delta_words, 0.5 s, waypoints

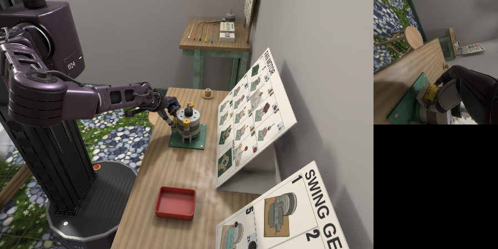R -42 510 652, 50 87 -6, 12 0 99, 22, tips 13 14 104, 12 61 106, 5 37 58, -8 35 52, -18 33 47. Base. Camera 578, 0 63 78, 100 0 0

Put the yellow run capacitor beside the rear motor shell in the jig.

R right 0 open 3t500497500i500503500m500500499r500500500l500500500 B500500500
